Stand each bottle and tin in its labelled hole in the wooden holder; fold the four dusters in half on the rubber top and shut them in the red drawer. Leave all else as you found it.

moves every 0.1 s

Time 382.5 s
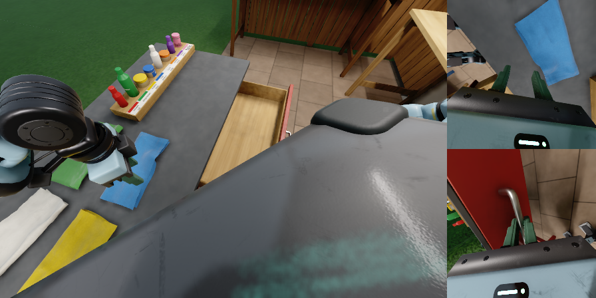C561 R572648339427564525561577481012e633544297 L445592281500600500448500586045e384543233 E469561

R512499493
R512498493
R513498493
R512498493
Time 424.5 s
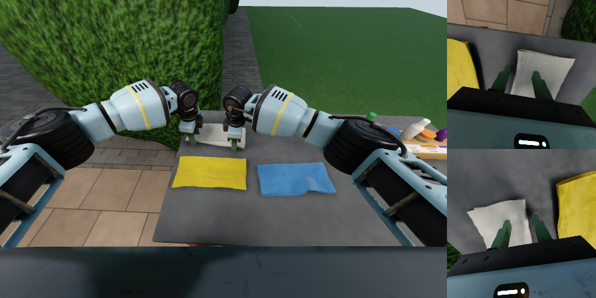C552 R512622351501600507486507401045e571563298 L470622356501600507514493599046e417557296 E500552

R500506500 L500507500
hold
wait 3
R500500500
R500501500 L500501500
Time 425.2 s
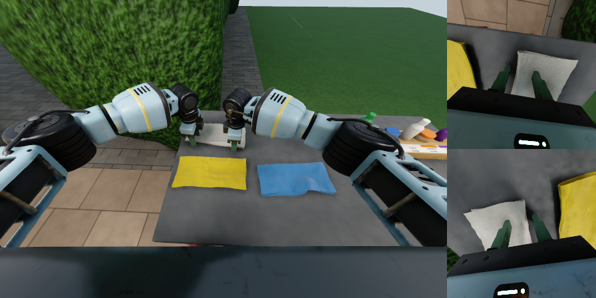C552 R512623351501600507486507401045e571564298 L470624356501600507514493599046e418558296 E500552

R500502500 L500502500
R500503500 L500503500
R500503500 L500503500
R500503500 L500503500
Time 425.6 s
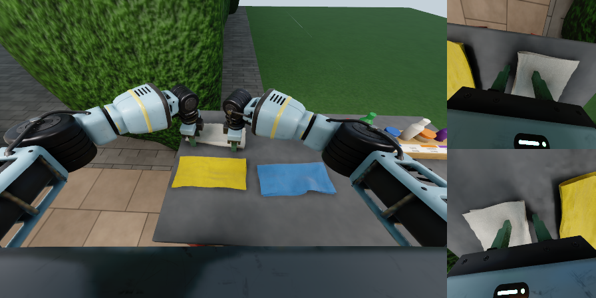C552 R512624351501600507486507401045e571564298 L470625356501600507514493599046e418558296 E500552

R500503500 L500503501
hold
hold
hold
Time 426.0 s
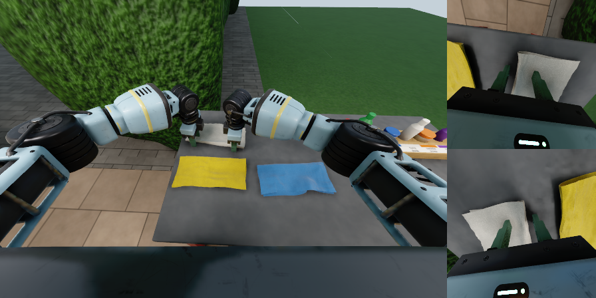C552 R512624351501600507486507401044e571564298 L470625357501600507514493599047e418559297 E500552

R500503501500500500492 L500503501500500500490
hold
L500502502
R501502502
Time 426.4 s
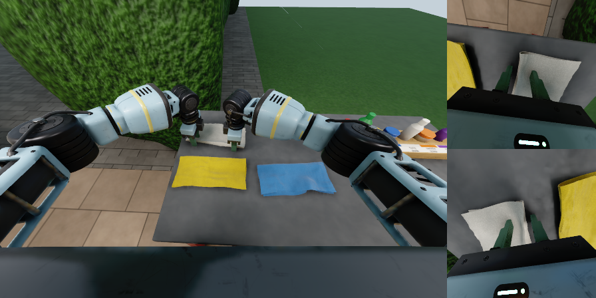C552 R512625351501600506486506401037e570564298 L470625356500600506514494599038e418559297 E500552

R501502502501501500491 L500502502501500499491
hold
L500502502
hold
R501502502500500500492 L500502503501500500491
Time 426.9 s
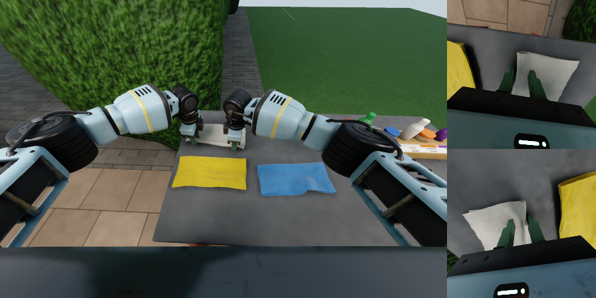C552 R512625351501600507485507401029e571564298 L470625356501600506514494599030e418559297 E500552

hold
R500502502500500500497
R500502501500500499490
hold
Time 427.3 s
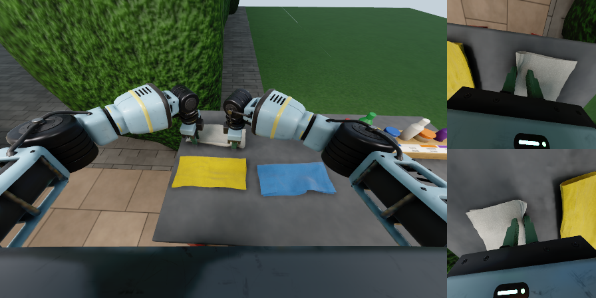C552 R512625351501600507486507401013e570564298 L470626357501600506514493599021e418559297 E500552

R501503501500500500508
hold
hold
L500503501
hold
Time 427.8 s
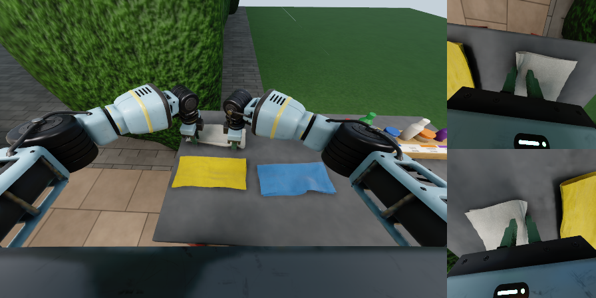C552 R512625351501600507486507401020e571564298 L470626357501600507514493599021e418559297 E500552

R501502501500500500490 L500502502500500500490
R501502501500500500490 L500502502500500500490
R500503501 L500502502501500500490
hold
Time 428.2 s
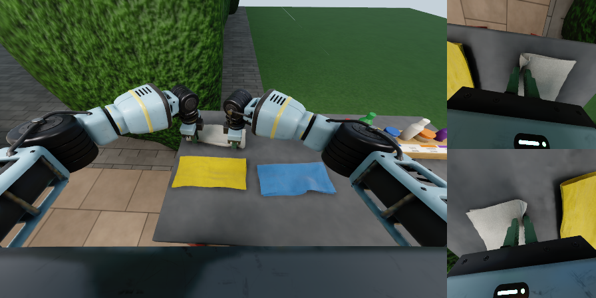C552 R512625351501600507486507401012e571564298 L470625357501600507514493599012e418559297 E500552

R501503501500500500494 L501503501500500500494
R501502501500500500494 L501503501500500500494
R501503502
L501503502
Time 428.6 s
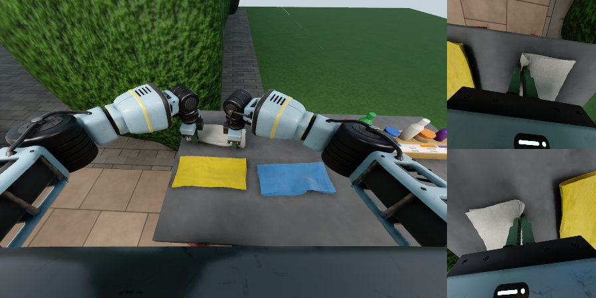C552 R512625351501600507486507401006e571564298 L470625357501600507514493599007e418559297 E500552

hold
L501503501
R501503502500501499490 L501503501
hold
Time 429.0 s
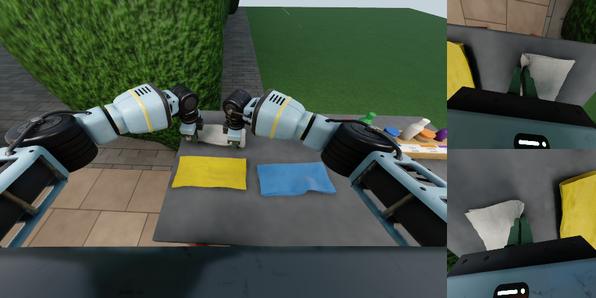C552 R512625351501600507485507401002e570564298 L470625357501600507514493599007e418558297 E500552

R502502502500500500500 L501502501
hold
hold
R501502501 L501503501500501500490
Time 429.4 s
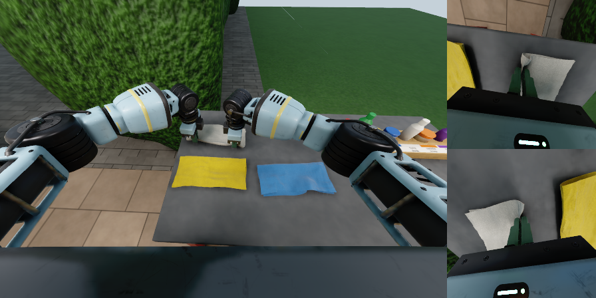C552 R512625351501600507486507401002e571564298 L470625357501600507514493599006e418558297 E500552

hold
hold
hold
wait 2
R501496502 L501498501
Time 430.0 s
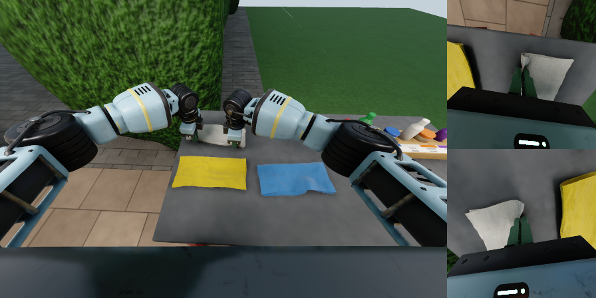C552 R512625351501600507486507401002e571564298 L470624357501600507515493599004e418558297 E500552

R501489503 L501490502499499499500
R501480504499500500500 L501481503498499500500
R501472503498500500500 L501471503498500500500
R500467501498500500500 L501465500498500500500
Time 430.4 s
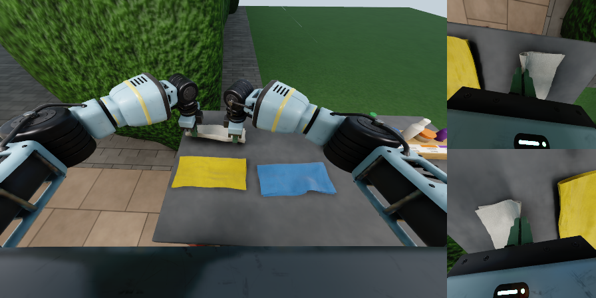C552 R512618352501600506486506401002e571560299 L470618358501600506514494599003e419554297 E500552

R500465500498500500500 L501463497498499500500
R501464498498499500500 L501461495497498500500
R502464496497498500500 L501462491497498500500e497479501
R503464493497498500500 L503464485497497500500
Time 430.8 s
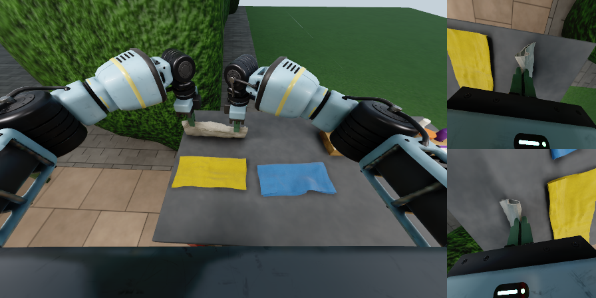C552 R512602352501600503487503401002e571552300 L471601356501600502512498599003e418546298 E500552

R503466490497497500500 L504468480498495501500
R505472487498494500500 L505476478499494501500
R507481486499492500500 L505486479499493500500
R507488488499493500500 L505492482499494499500
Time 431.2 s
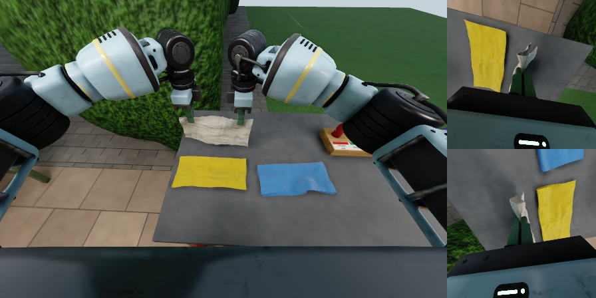C552 R515588346501600500495500400002e575547300 L473588347500600500503500600003e414541297 E500552

R505492491500495500500 L504495487499496500500
R503497495 L502498493
R501500498499499500500
hold
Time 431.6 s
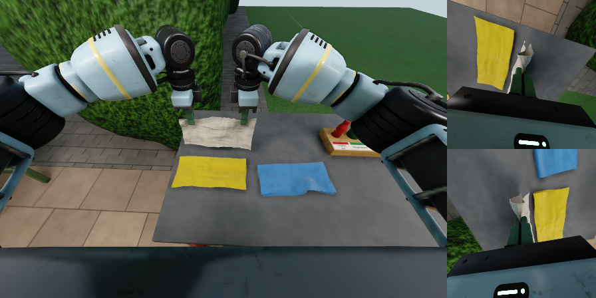C552 R516586343501600500500500400002e578546300 L474587343500600499499501600003e413541296 E500552

hold
hold
R500500500
hold
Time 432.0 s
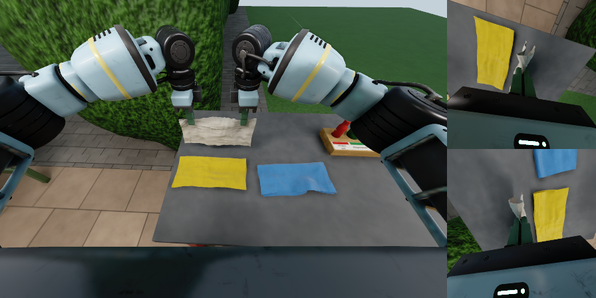C552 R516586343501600499500499400002e578546300 L474587343500600499499501600003e413541296 E500552

hold
hold
hold
hold
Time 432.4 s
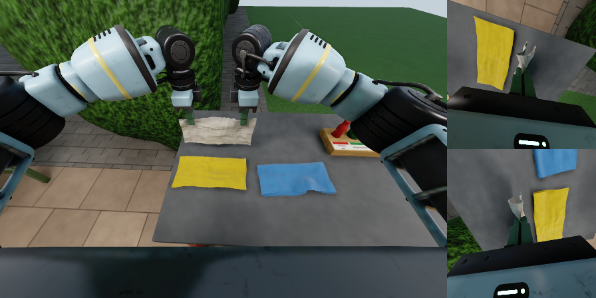C552 R516586343501600499500499400002e578546300 L474587343500600499499501600003e413541296 E500552

B500500498
B501500493
B501499487
B502498480
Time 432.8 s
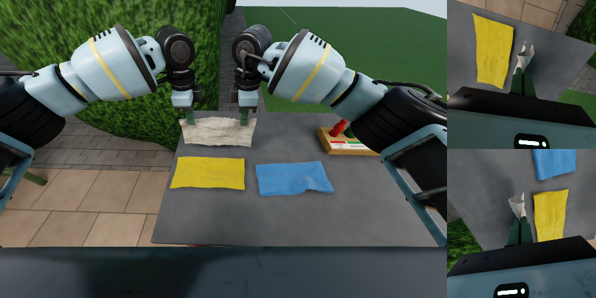C552 R516586343501600499500499400002e578546300 L474587343500600499499501600003e413541296 E500552

B502498474
B503498468
B503497462
B504497456
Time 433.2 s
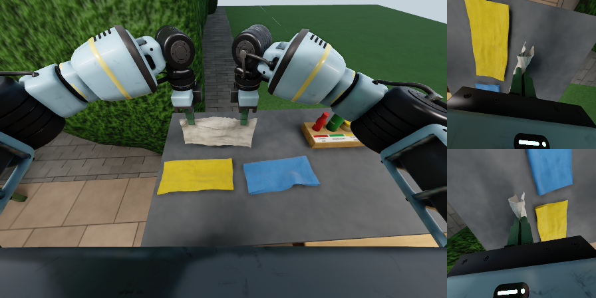C552 R516586343501600499500499400002e578546300 L474587343500600499499501600003e413541296 E500552

B504496450
B504496446
B505495441
B505495435
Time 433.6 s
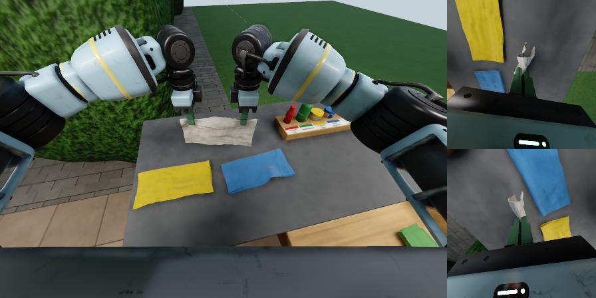C552 R516586344501600499500499400002e578546300 L474587343500600499499501600003e413541296 E500552

B506495431
B506495429
B506494426
B506494422
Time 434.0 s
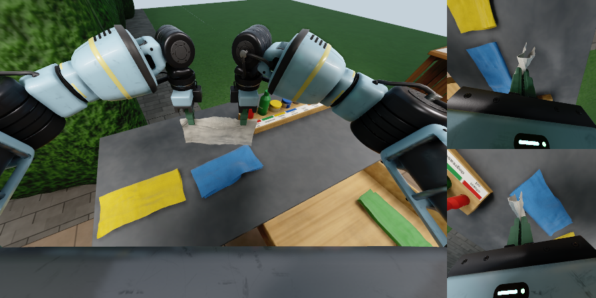C552 R516586343501600499500499400002e578546300 L474587343500600499499501600003e413541296 E500552

L501500500501500500500 B506494420
B506494418
B507494417
B507493416
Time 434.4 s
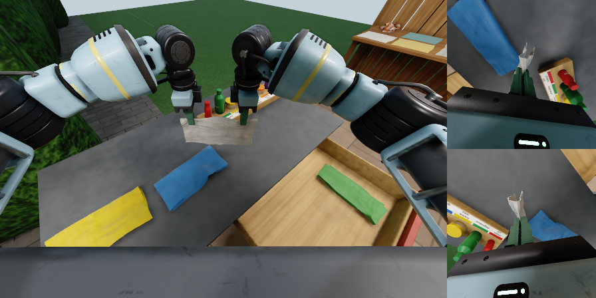C552 R516586343500600499500499400002e578546300 L474587343500600500499500600003e413541296 E500552

B507493417
B507494417
B506494419
B506494420
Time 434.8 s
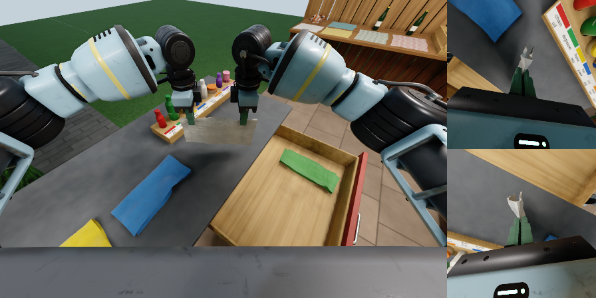C552 R516586343500600499500499400002e578546300 L474587343500600500499500600003e413541296 E500552

B506494422
B506494424
B506494426
B506495430
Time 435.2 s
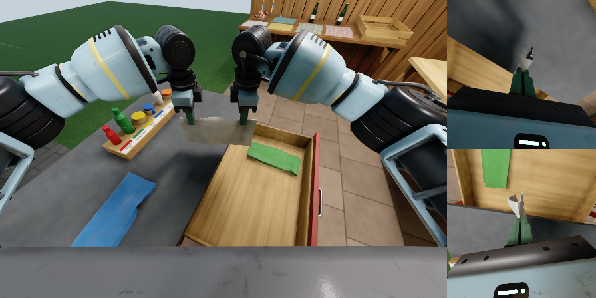C552 R516586343500600499500499400002e581546298 L474587343500600500499500600003e416541299 E500552

B506495433
B505495438
B505496442
B504496448
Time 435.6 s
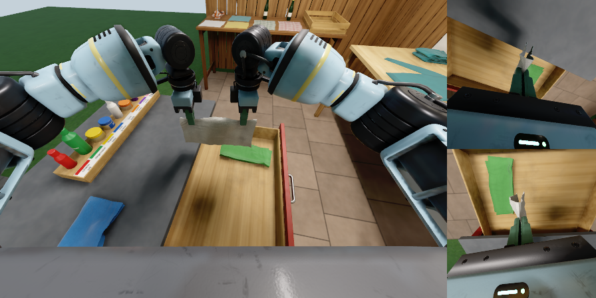C552 R516586343500600499500499400002e577546300 L474587343500600500499500600003e413541296 E500552

B504496454
B503497458
B503498464
B503498470
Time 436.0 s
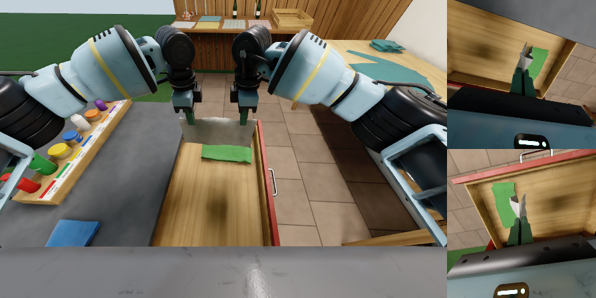C552 R516586343500600499500499400002e579546299 L474587343500600500499500600003e414541297 E500552

B502498477
B501499484
B501499490
hold
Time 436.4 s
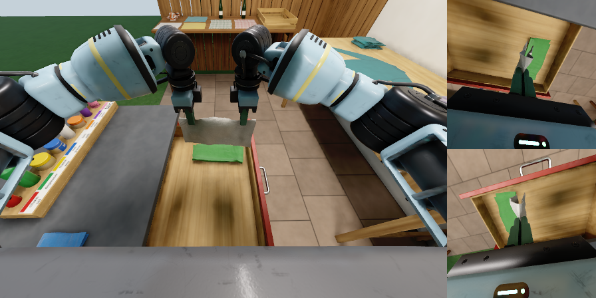C552 R516586343500600499500499400002e578546300 L474587343500600500499500600003e413541297 E500552

hold
hold
hold
hold
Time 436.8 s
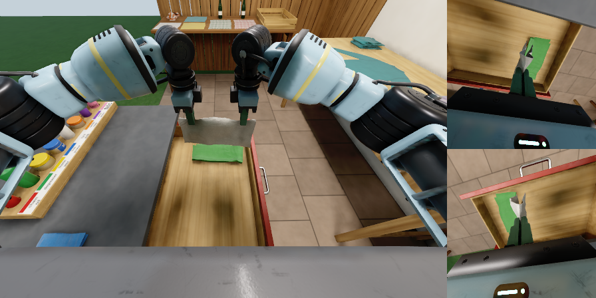C552 R516586343501600499500499400002e578546300 L474587343500600500499500600003e413541296 E500552

hold
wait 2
R499505500 L499505500
R499510500 L499510500
R498516500501499500500 L498516500501500500500
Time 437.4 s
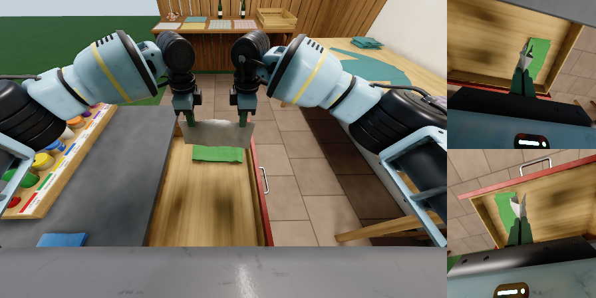C552 R516589344501600500500500400002e578547300 L474590343500600500499500600003e412542296 E500552

R497520501 L497520500501499500500
R496525501502499500500 L496524499501499500500
R496527501 L496526499502499500500
R496527500502499501500 L496527500
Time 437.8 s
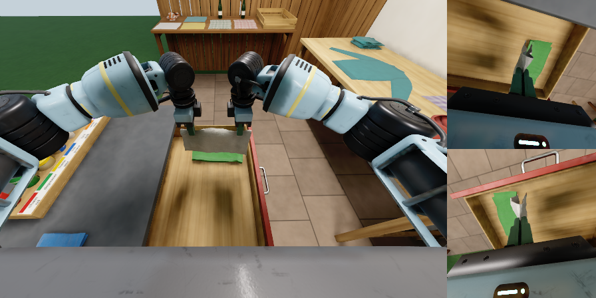C552 R514600344501600502502502400002e577553299 L472601343500600502498498600003e410548295 E500552

R496528500 L497528499501500500500
R498528500501500500500 L497528499501500500500
R498528499501500500500 L498527499502499500500e498510498
R498528499502500500500 L499527499e499509498
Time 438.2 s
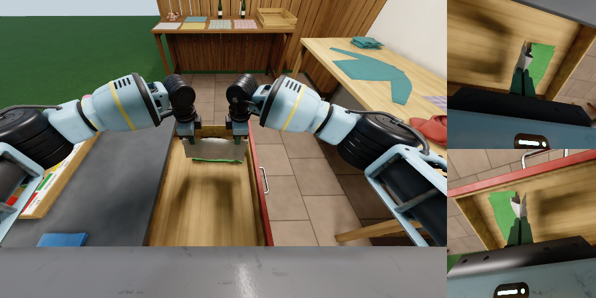C552 R513613344500600504503504400002e577559298 L471613342500600504497496600003e409554294 E500552

R499527499 L499527499501500500500
R500528499501500500500 L500528499501500500500
R500528499502500501500 L500528499502500500500
R500527496503500501500 L500527496503500500500
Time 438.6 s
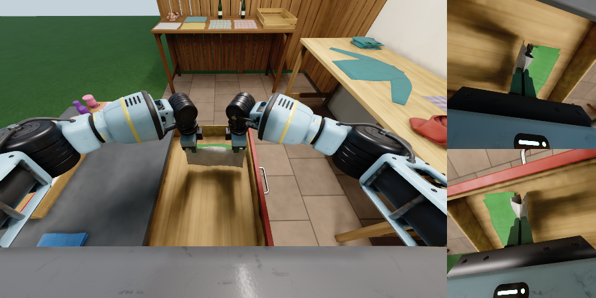C552 R513624343500600506503506400002e577565297 L471624342500600506497494600003e409560293 E500552

R501525493503500500500 L500525493504500500500
R501523489505500500500 L500522489506500500500
R500520484508500500500 L500520484507500501500
R500518480509500500500 L500517481508500501500e489506494
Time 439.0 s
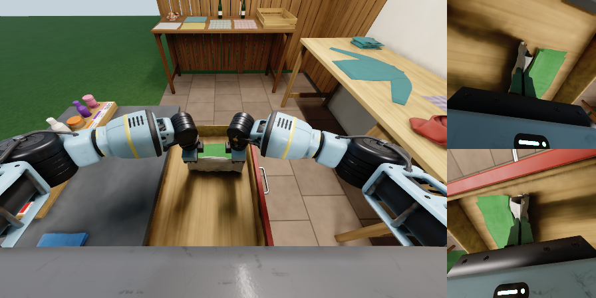C552 R513635338500599516503516401002e581571294 L471636336499599516497484599003e406565290 E500552

R501516480508500500500 L501517480509500500500
R501517480508500500500 L500516481508500500500
R501517481508500500500 L501517481507500500500
R500519481507500501500 L500519481507500500500
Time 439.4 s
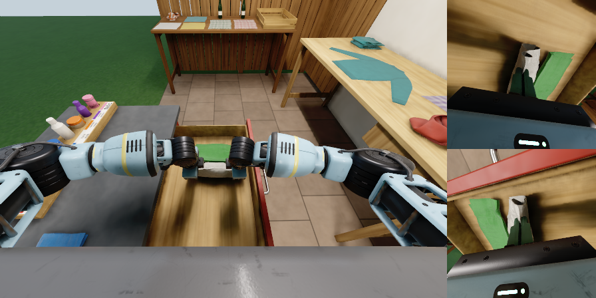C552 R513641330500596527503527404002e586576291 L471642328499596526497474596003e402569287 E500552

R500519482506500501500e506522486 L500519482507500500500
R500519482506500500500e505528483 L501519483506500500500
R501519483506500500500e504526483 L501519483506500500500
R501518485506500500500e503523484 L500518485505500500500
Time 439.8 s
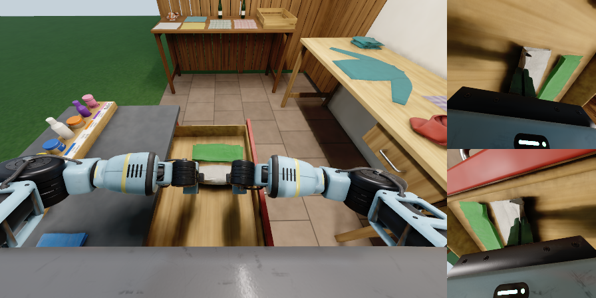C552 R514650322499594535503535406002e588587284 L471650320499593536497464593003e400575284 E500552

R500514489505500500500e502520485 L500514488504500500500
R500510492503500500500e501515488 L500511491503500501500
R500507494502500500500e501511491 L500507494502500501500
R500504497e500506495 L500504497501500500500
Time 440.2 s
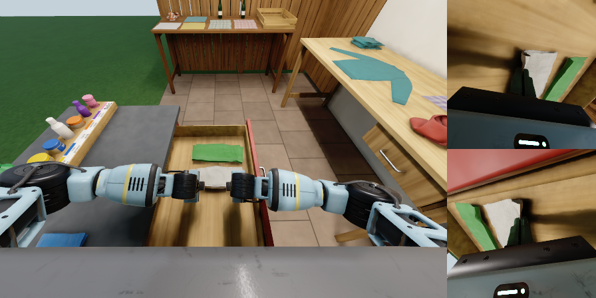C552 R514655317499591540503541409002e589594278 L471655316498592540497460592003e400579282 E500552

hold
hold
hold
R500500500500500500532 L500500500500500500532
hold
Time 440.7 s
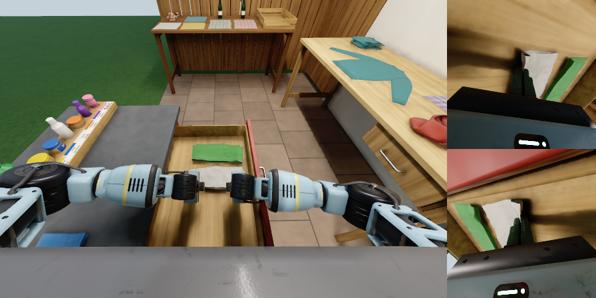C552 R514655318499591541503541409010e589594278 L471655316499591540497460591008e400579282 E500552

hold
hold
hold
hold
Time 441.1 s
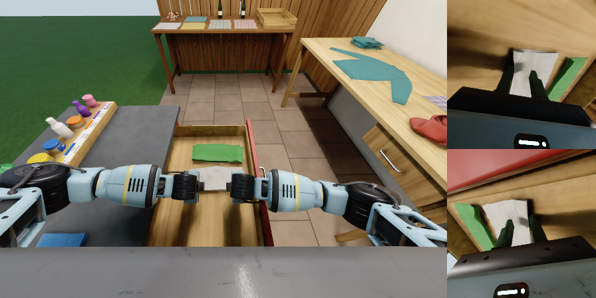C552 R514655318499591541503541409034e589594278 L471655316499591540497460591035e400579282 E500552

R500496498 L500497499
R500490496 L500491497
R500481493 L500482494
R500473490e504498499 L500475490
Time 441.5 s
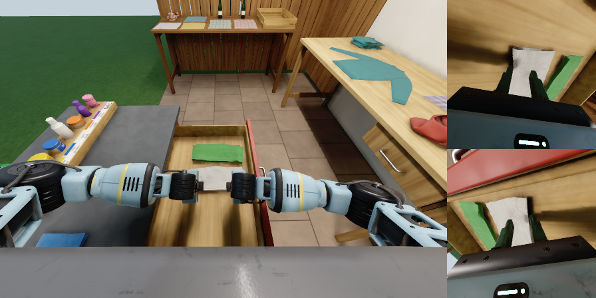C552 R514649315499591541503541409034e590593278 L471650314499591540497460591035e399577282 E500552

R501467490498498500500e504496501 L501470489499499500500
R502463493495495499500e504489507 L502465491497497499500
R503462499493493498500e503482513 L503464494494494499500
R503466505490490497500 L504467499492492498500
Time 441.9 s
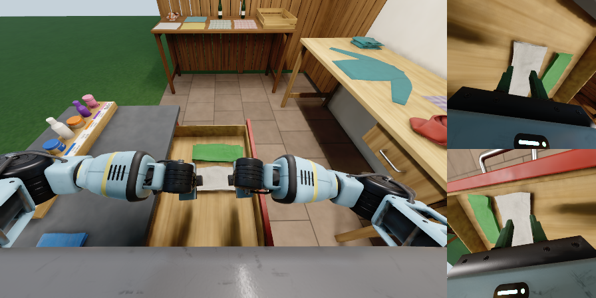C552 R515633313497594533511533406034e592589281 L472635311498594535491465593035e397571284 E500552

R505468511489489497500 L505470503490491498500e505484509
R506468517489489497500 L506469506489490498500e508483510
R508468522490490497504 L510468509490490498503e511484511
R509469526492492498500 L512467512491491498500e514485512
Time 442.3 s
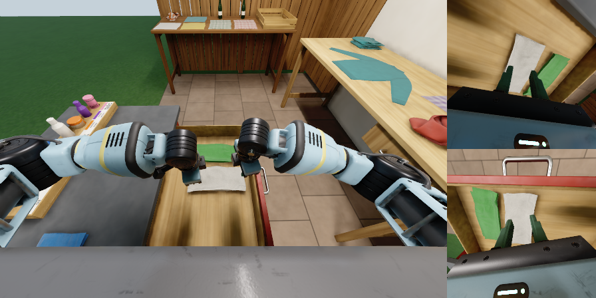C552 R518619321498598517527517405038e592578288 L476621314497598520476480595038e401565288 E500552

R510470529493494499506 L514467515492492498505e516485512
R510471531494494499500 L515468517493493498500
R510472530494494498500 L515470517493494498503
R510472530494494498500e492472512 L515469517493494498500
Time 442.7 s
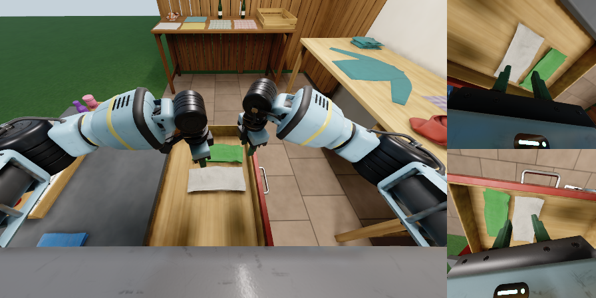C552 R522606335499600507537507407041e589568293 L482607321499600508465492593043e408558293 E500552

R510474528495495499504e494470511 L514471516494494499500
R509478524496496499500e493475509 L513476514495495499500
R506483518497497499500 L510482511497496499503
R504487514498498499500 L507486508498497499500
